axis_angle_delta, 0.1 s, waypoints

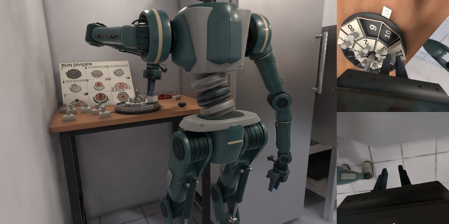R 77 -428 442, 24 2 -97, 7 -100 0, 30. L 383 137 972, -3 19 -98, -98 -19 0, 15. Base. Camera -743 468 1131, 91 -35 -22, -36 -93 -4

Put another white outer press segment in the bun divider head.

right position: 0.0 0.0 0.0; rotation: 0.41 -0.68 0.61 0.2
left position: 0.0 -0.1 -0.3; rotation: -0.13 0.05 -0.99 0.8; gripper: 0.9
base: 0.0 0.0 0.0
